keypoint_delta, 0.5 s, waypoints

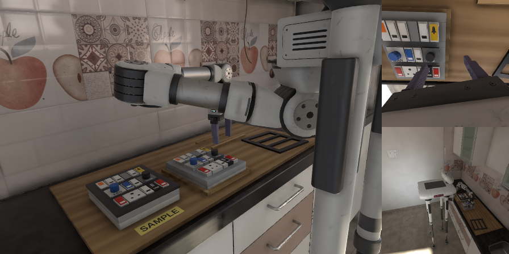R 94 282 846, 0 100 0, 57 0 82, 85. Base. Camera 1219, -2 27 96, 100 7 0

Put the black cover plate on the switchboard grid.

R616498593450499581552499418 B500500500
